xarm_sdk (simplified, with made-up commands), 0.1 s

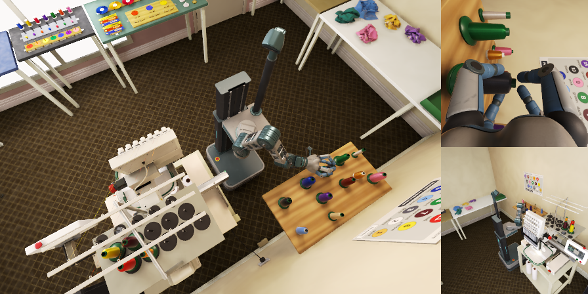R 563 261 133, 62 78 -3, 57 -42 71, 42, tips 0 -40 157, 20 0 151, 0 21 151, -43 0 157. Base. Camera 548 -507 1338, -32 19 -93, 50 87 1
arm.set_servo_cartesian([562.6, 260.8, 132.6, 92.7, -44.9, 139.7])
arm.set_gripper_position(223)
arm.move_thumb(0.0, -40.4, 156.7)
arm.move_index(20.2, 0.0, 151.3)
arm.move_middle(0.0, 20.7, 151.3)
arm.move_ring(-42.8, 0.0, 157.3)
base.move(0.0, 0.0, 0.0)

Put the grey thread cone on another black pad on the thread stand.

arm.set_servo_cartesian([561.4, 260.7, 165.9, 92.7, -44.9, 139.7])
arm.set_gripper_position(143)
arm.move_thumb(0.0, -26.7, 153.0)
arm.move_index(20.1, 0.0, 151.4)
arm.move_middle(0.0, 20.6, 151.4)
arm.move_ring(-18.9, 0.0, 150.1)
